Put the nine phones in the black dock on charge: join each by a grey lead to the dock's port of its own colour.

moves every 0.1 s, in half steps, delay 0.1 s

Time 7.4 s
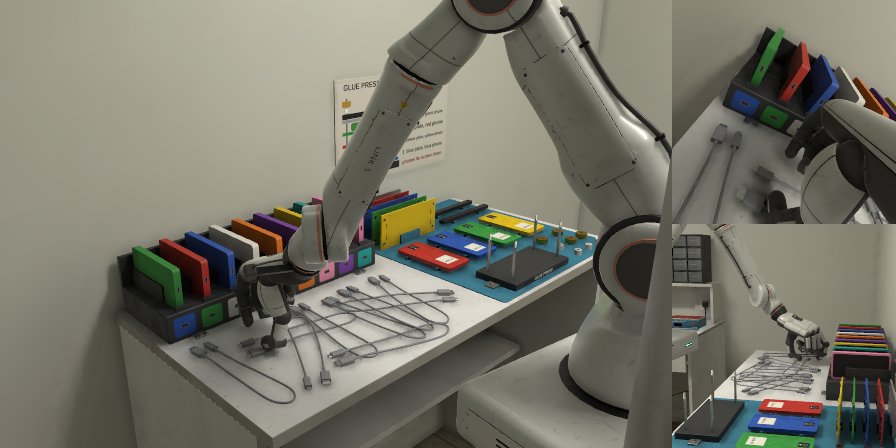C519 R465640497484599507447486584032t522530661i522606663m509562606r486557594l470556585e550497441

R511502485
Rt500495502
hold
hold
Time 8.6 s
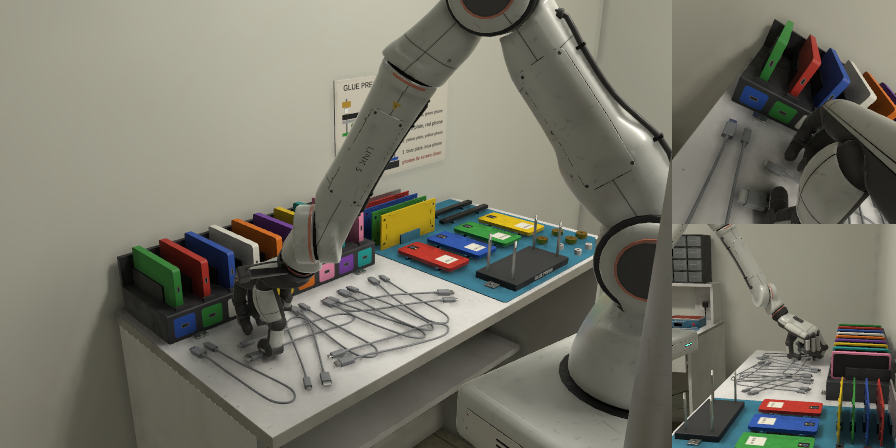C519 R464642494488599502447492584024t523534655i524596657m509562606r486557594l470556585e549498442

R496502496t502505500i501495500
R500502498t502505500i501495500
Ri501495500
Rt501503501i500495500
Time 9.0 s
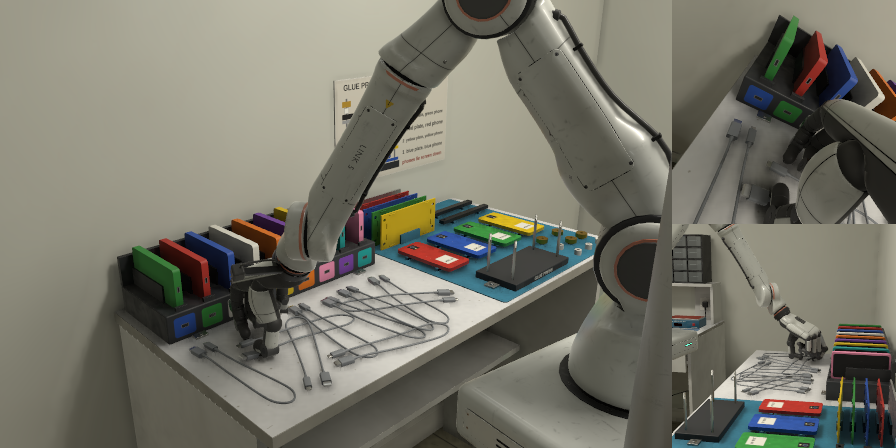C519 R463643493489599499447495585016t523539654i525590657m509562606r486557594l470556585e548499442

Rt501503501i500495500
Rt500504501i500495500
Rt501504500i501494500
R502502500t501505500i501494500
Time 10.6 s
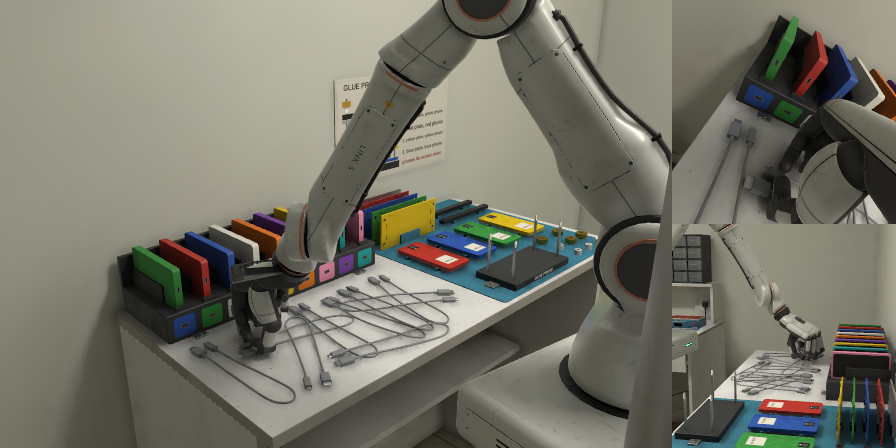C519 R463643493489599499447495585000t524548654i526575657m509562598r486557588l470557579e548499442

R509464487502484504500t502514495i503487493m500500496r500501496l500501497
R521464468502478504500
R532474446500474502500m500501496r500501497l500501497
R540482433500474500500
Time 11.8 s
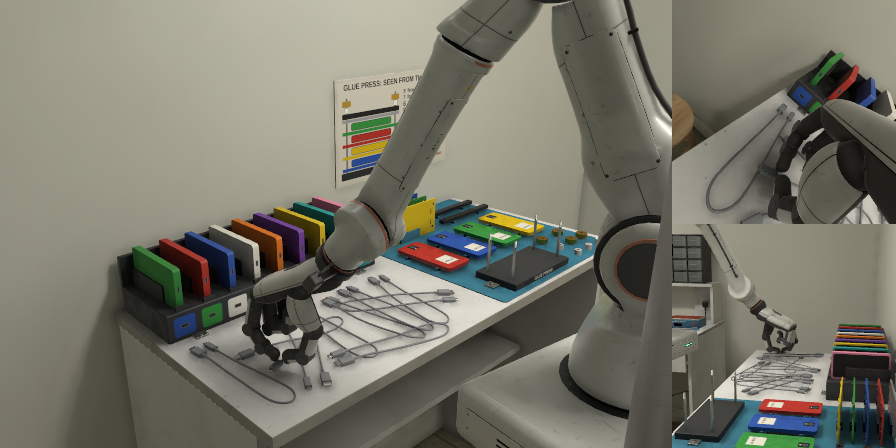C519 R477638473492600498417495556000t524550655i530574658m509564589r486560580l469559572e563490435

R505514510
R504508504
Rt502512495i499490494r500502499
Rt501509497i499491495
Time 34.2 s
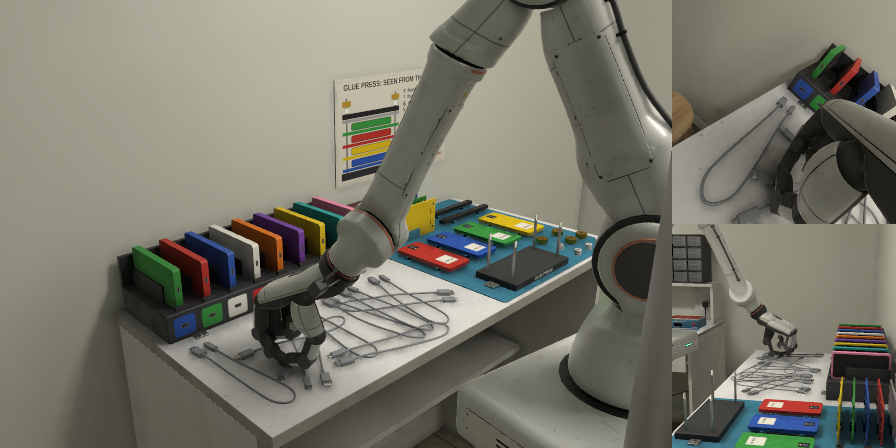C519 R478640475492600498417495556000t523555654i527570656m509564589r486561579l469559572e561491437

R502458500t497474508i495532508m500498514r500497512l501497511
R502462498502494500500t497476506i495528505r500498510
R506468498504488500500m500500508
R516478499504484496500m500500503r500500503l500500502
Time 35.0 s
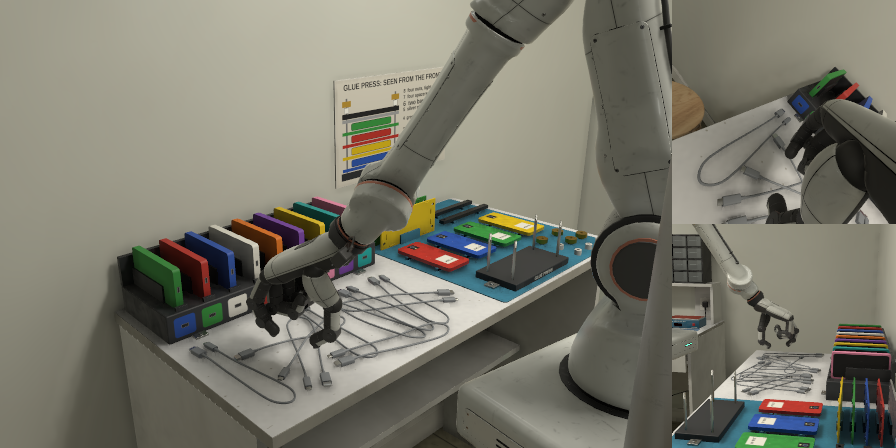C519 R484629474495600503409495541034t520528662i522605663m509562605r486557594l469556584e574486432

R526500502502480498500t501500500
R522504502500476500500
R524504500496470502500
R533504495492468501500
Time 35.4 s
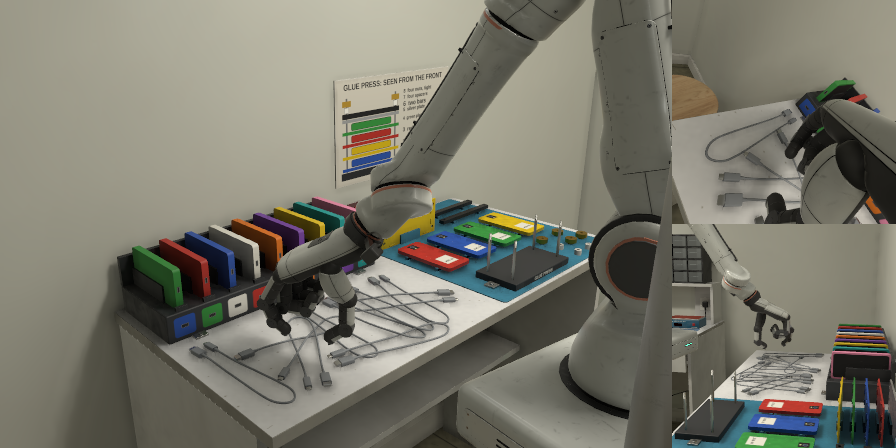C519 R489628475495600504403494525034t522528662i522605663m509562605r486557594l469556584e577485431

R539502489488470499500
R535502487486470495500
R529502490487470489500
R518506497487472485500
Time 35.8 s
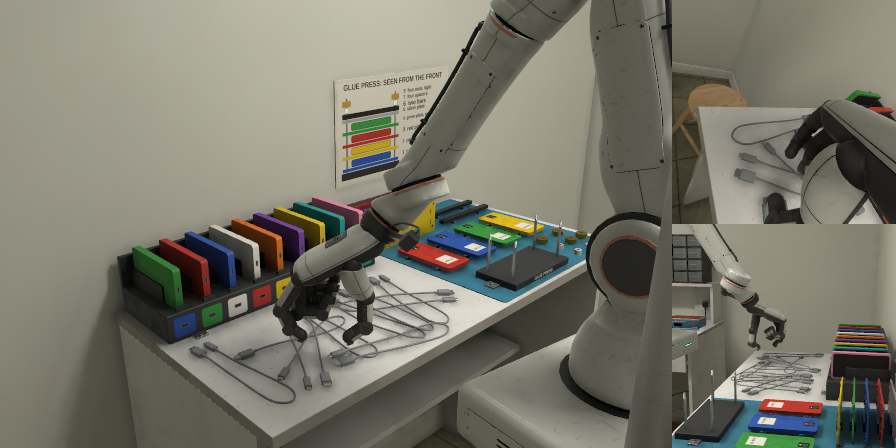C519 R496629472497600495400497502034t522528662i522605663m509562605r486557594l469556584e578485435

R510508501489474483500
R504510500491478483500
R504508500495484488500
R504504500497492492500
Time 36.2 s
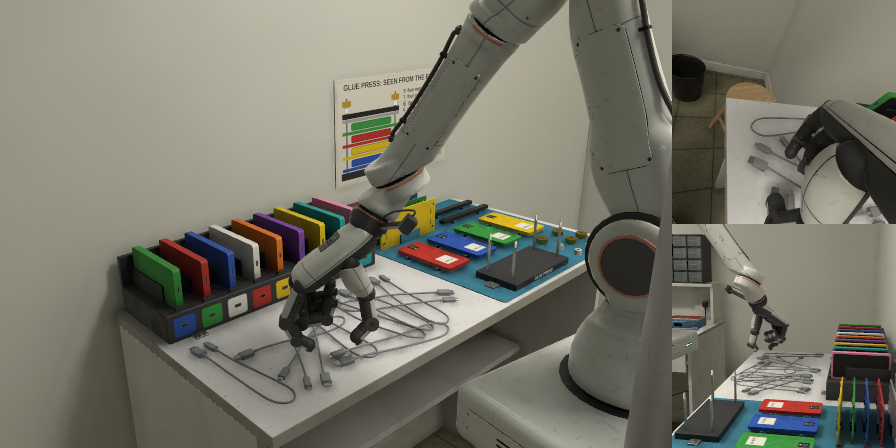C519 R499631472510599488402508485034t522528662i522605663m509562605r486557594l469556584e573488441

hold
hold
hold
hold
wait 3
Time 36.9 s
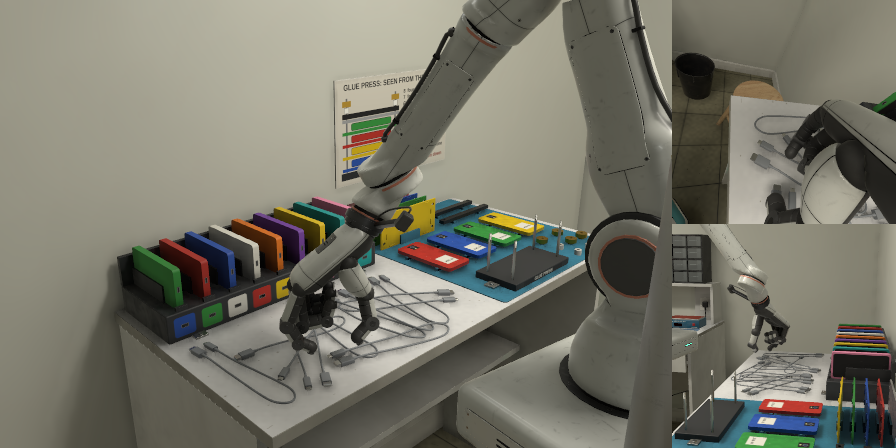C519 R499631472513598488402511482034t522528662i522605663m509562605r486557594l469556584e571489442

R505506486
R509524461502502502500
R510534457
R508534477
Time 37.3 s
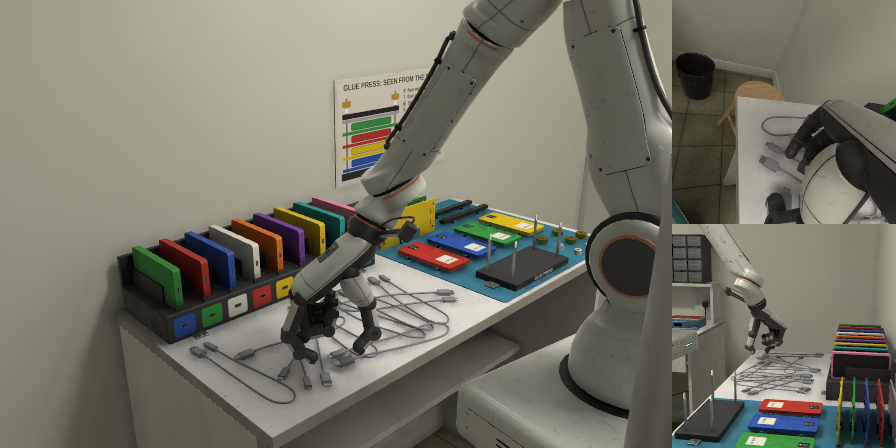C519 R500635467512599488402510483034t522528662i522605663m509562605r486557594l469556584e571488441

R502526494
R502520500
R502514500
R506512500i500502502
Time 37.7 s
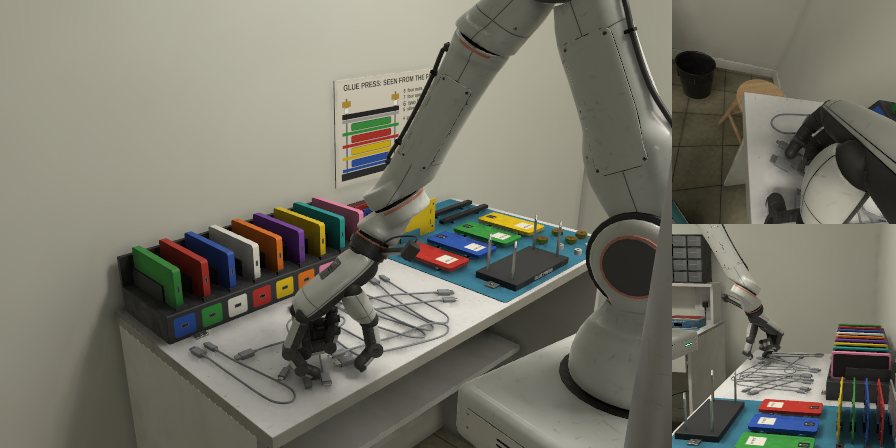C519 R500640465511599488402509483033t522528662i522602662m509562605r486557594l469556584e569490443

R510506501i499505503
R512502501i499506503
R516502501i499506502
R522504502
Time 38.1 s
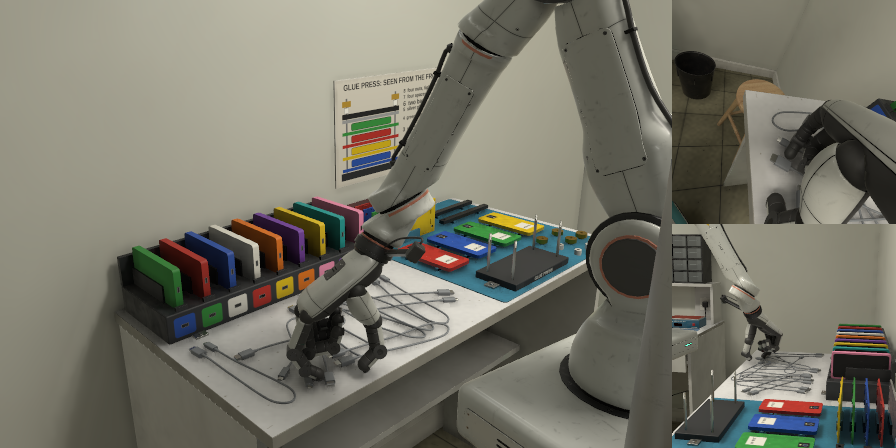C519 R502640466511599488402509483034t522528662i522604664m509562605r486557594l469556584e569490443

R526504502
R528502502
R522504502
R514504501i500499500
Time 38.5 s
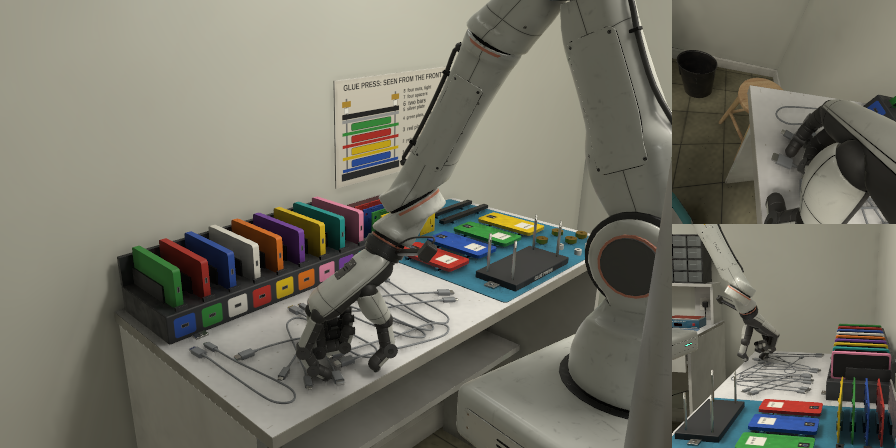C519 R506640466511599488402509483036t522528662i521608664m509562605r486557594l469556584e571489443

Ri500498500
Ri500497500
hold
Ri500497500
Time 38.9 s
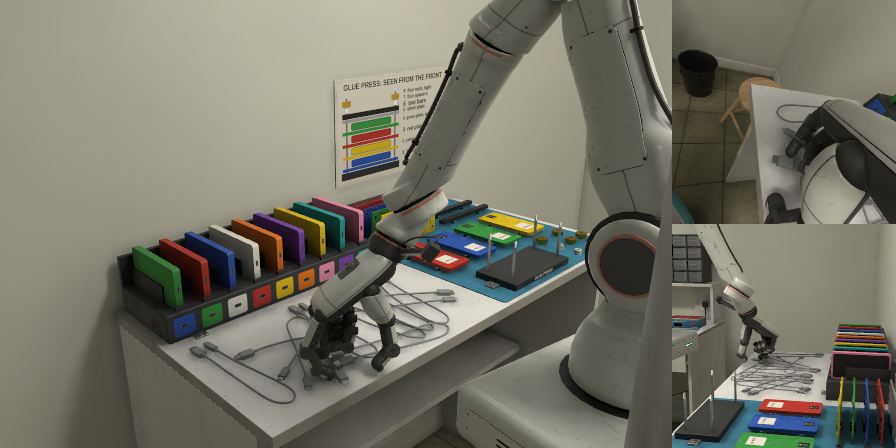C519 R507640466511599488402509484035t522528662i522607664m509562605r486557594l469556584e572489443

hold
hold
Ri500498501
R504500500t501503494i501496494
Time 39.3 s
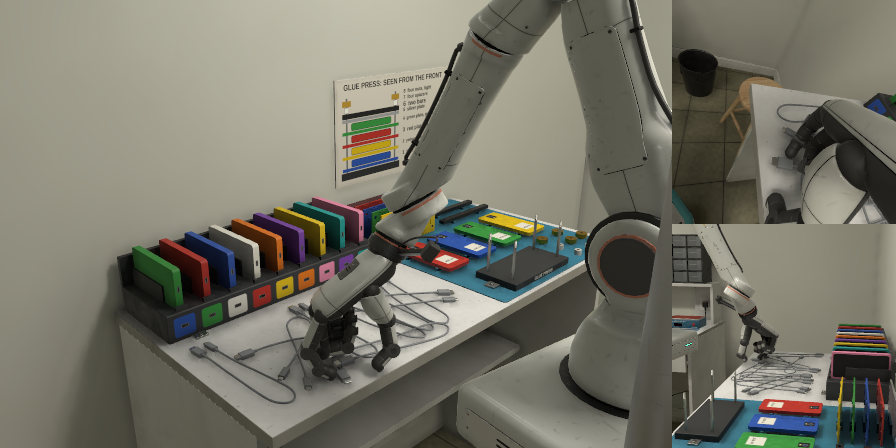C519 R507640466511599488402509483034t522528662i522605663m509562605r486557594l469556584e571489443

R504490500t502505493i502495493
R500478500
R490476503t501503498i501497498
R479486506i500496500
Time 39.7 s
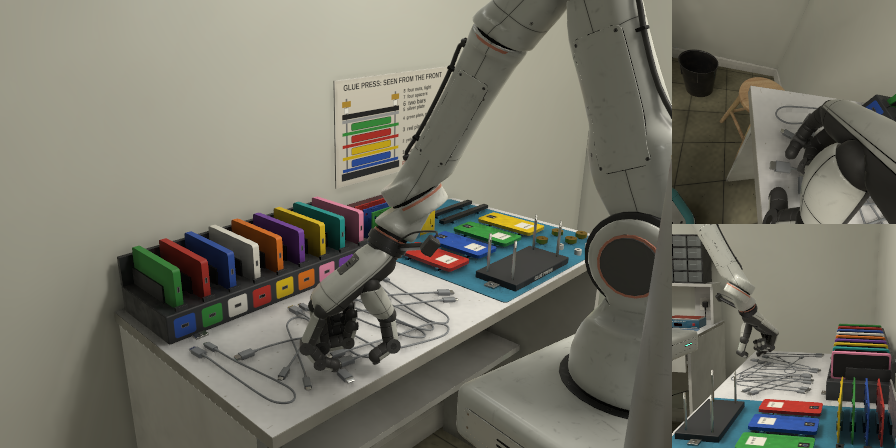C519 R507637466512599488402510484027t524533655i524600657m509562605r486557594l469556584e573488442

R471502512t500502500i500497500
R469514512t500502500
R481512507
Rt500502500
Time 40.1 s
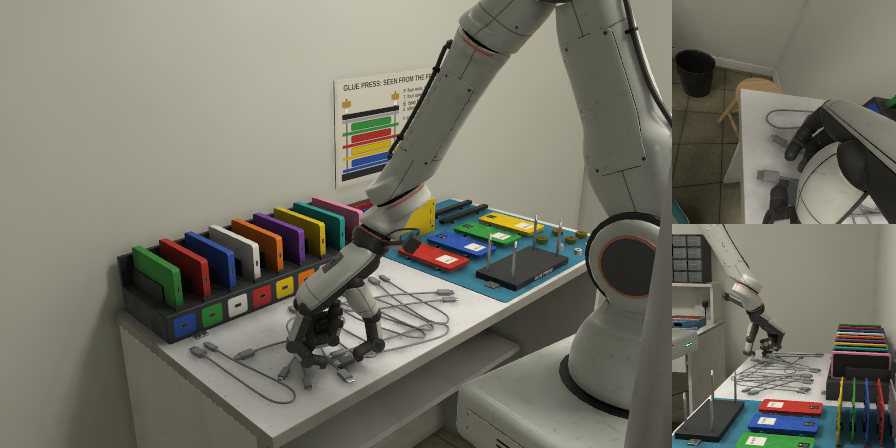C519 R501639468513598488402511483023t523535655i524597657m509562605r486557594l469556584e570489444

hold
hold
R502498500500498502500t501503500i501497500
R504502498498488504500t501503499i501497499l501500500
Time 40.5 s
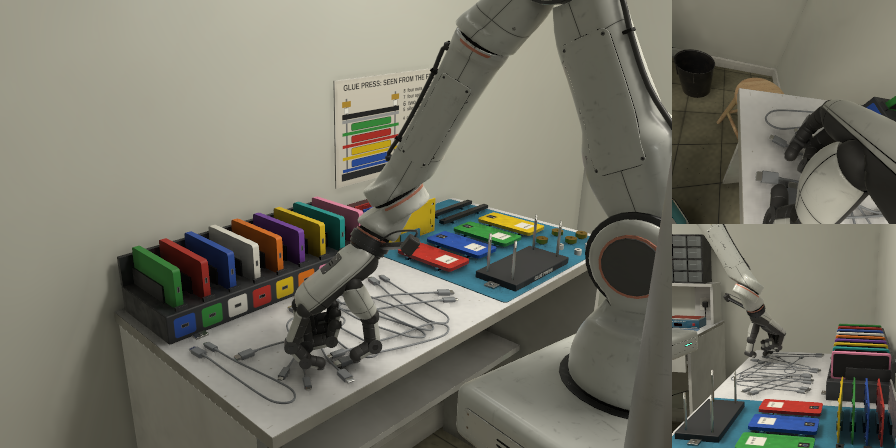C519 R501639469512599488402510483022t523537655i524597657m509562605r486557594l469556584e569490444

R506504495498476506500t501511496i502489496m500500497r500501497l501500498
R506506495497470508500t500500499i500499500m499500500r500501500l501500500
R506506495497470508500t500506498i500493498m500500498r500500498l500500499
R506508495498470506500t500497502i499503502m500500502r500500502l500500501
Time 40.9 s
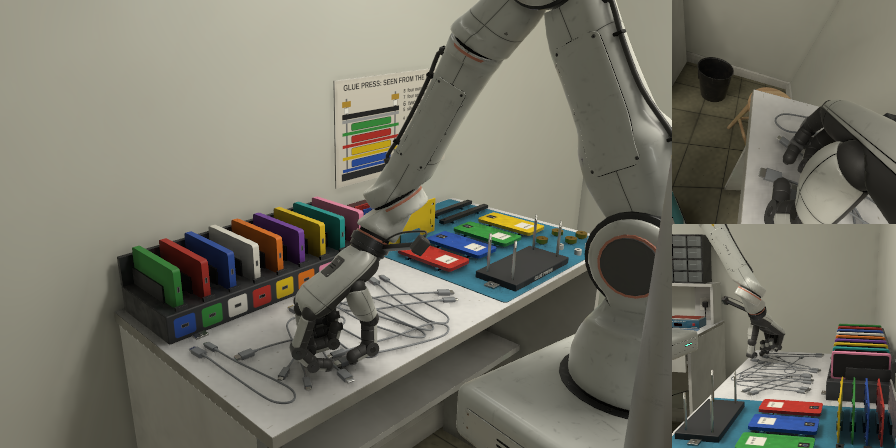C519 R502640468509599489406505466013t524542653i525590655m509562604r486557593l470556584e567491447

R506510495498474506500t500502500i500497500m500500501r499500500l500499500
R504512496498484504500t500497502i499504502m500500502r500500501l500500501
R502510498t500498501
R502508498
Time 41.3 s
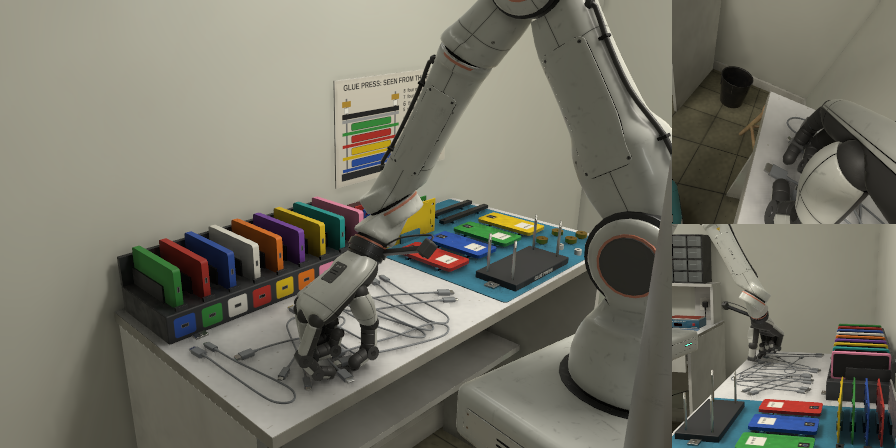C519 R502642467508599489413502451013t524542654i525591656m509562605r486557593l470555584e564494451

R502506500
hold
hold
hold
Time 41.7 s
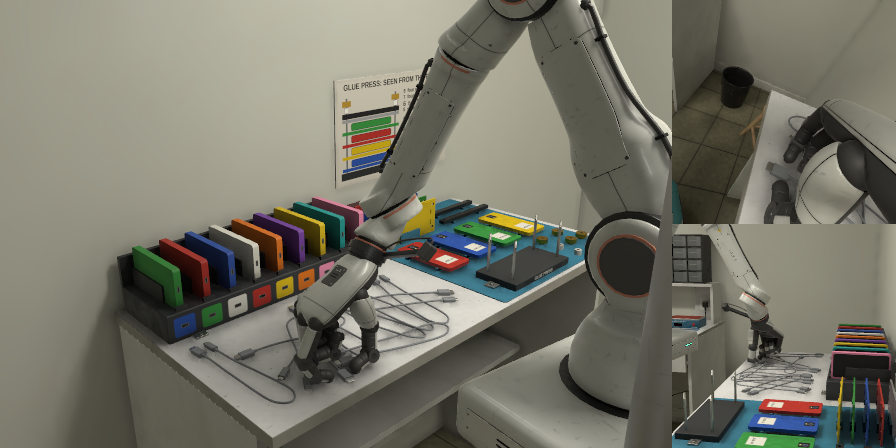C519 R502643467508599489413501452015t524541655i524592656m509562605r486557593l470556584e563495452

Rt500505500i500497500
R502502500t500506500i500495500
R502504500
Ri500496500
R504504500i500496501
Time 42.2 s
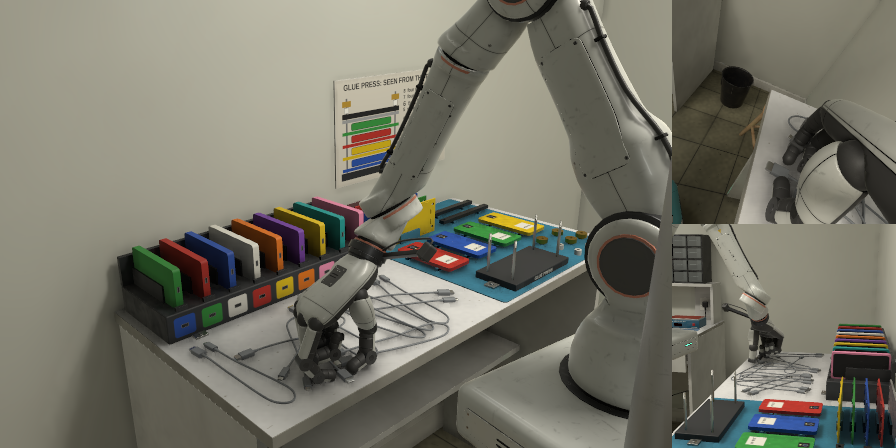C519 R502643467508599489413501452007t525547654i525588656m509562605r486557593l470556584e563495453

Rt500501500
R502504498t500502501i501496501
Rt500503501i501496501
Rt500503500i501496500
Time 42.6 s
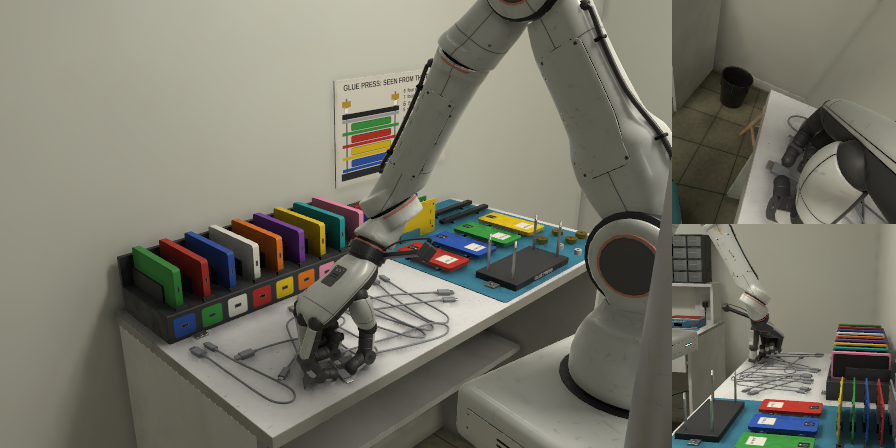C519 R502643467508599489412501452003t525548654i526584656m509562605r486557593l470556584e563495453

Rt500500499i499500500
Rt500502499i500498499m500500498r500500498l501500498
Rt500504498i500496498m500499495r500500496l501501496
Rr500500496
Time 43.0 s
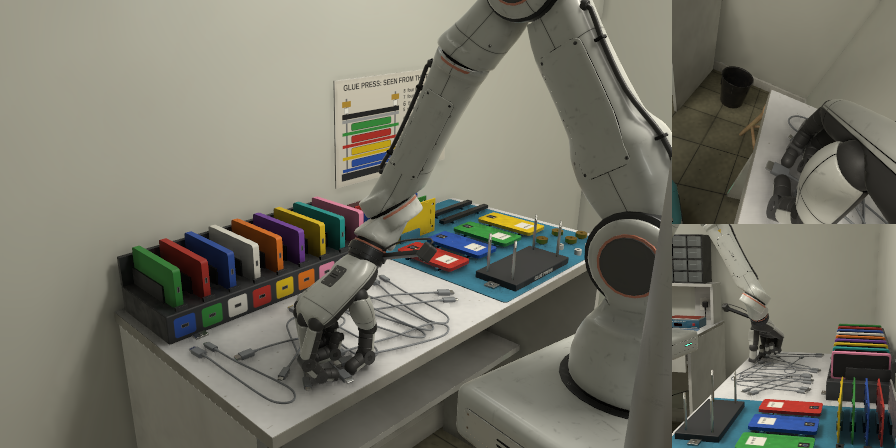C519 R502643467508599489412501452002t525549654i526583656m509562604r486557592l470556583e563495453

Rt501505498i501495498m500500495r500500496l501501496
Rm500500495r500500496l501501497
R504500500t501506498i501494498r500500496l500501497
R504494500m500500496r499501496l500501497
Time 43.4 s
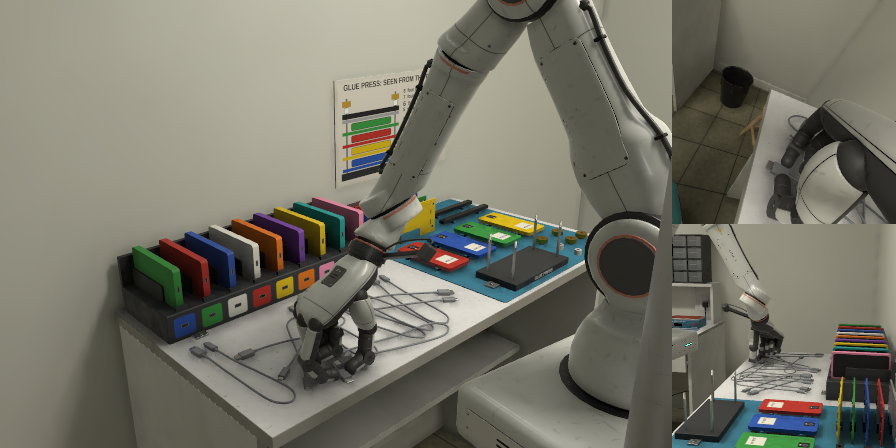C519 R502644467508599489412501452001t525550653i526582655m509561597r486557587l470557578e563495453

R502488498500504500500t501507498i501493498m500500496r499501496l500501497
R500482500500512500500i501493497m500500496r500501496l500501497
R500478502500522498500t500508497m500501496r500501497l500501497
R500476502500530498500
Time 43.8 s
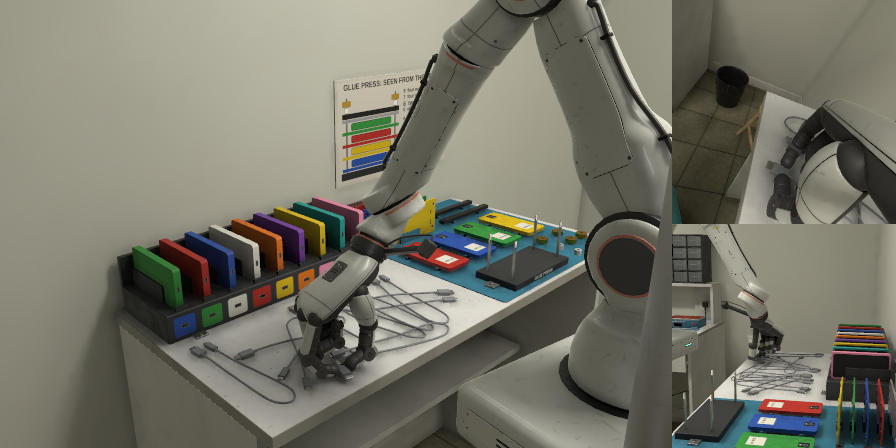C519 R502641467508599488410502457000t525550654i526582656m509561592r486558582l469559574e565494451

R500474502502534498500i501492497m500502498r499502498
R500476504502536500500
R498478506500536500500
R495480508500536500500t501508497r500502499l500500499
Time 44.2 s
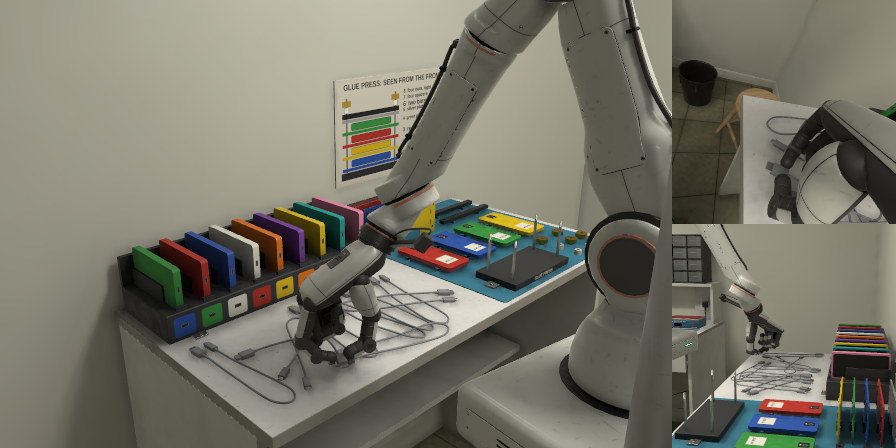C519 R501636468505599487402503482001t524550654i526582657m509563589r486560580l469559573e571489444

R493480509500534498500
R493482509500534498500
R491484511502536500500
R491484513502536500500
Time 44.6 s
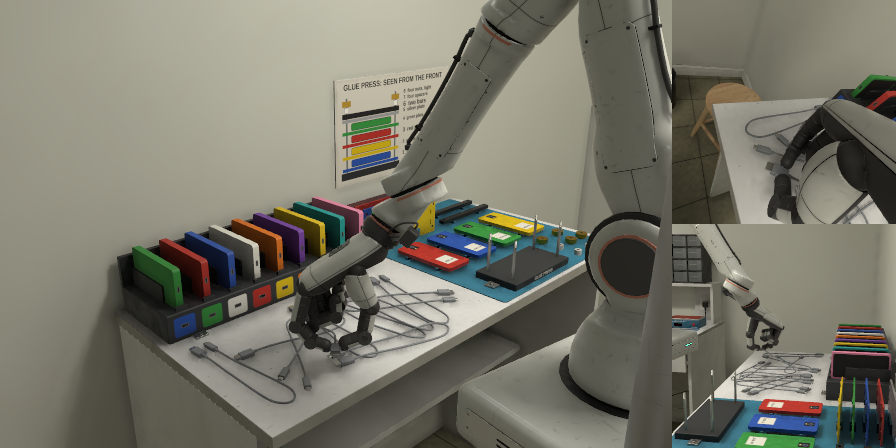C519 R499632470502599485400504509001t524550654i526582657m509563589r486561579l469559572e575487438

R489486513500536500500
R487486515500536500500
R487488517500536498500
R487488517502536498500
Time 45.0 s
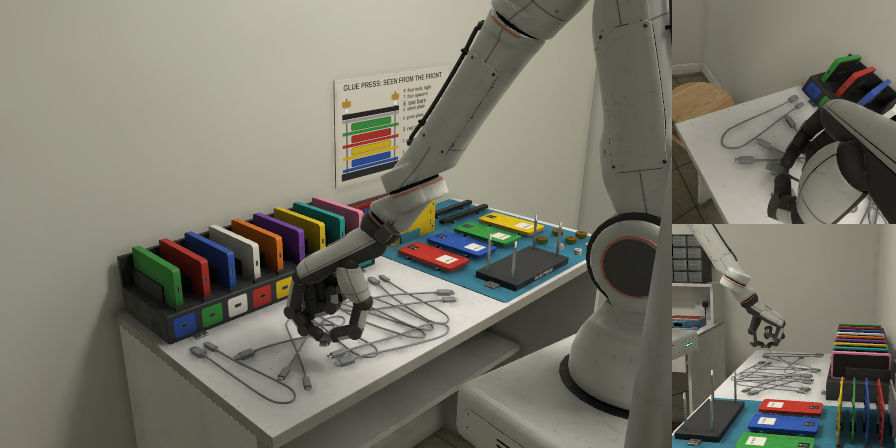C519 R496629473498599485407504536001t524550654i526582657m509563589r486561579l469559572e578485434

R485488517502536500500
R487490515502534500500
R489492515502536500500
R489492515502536498500
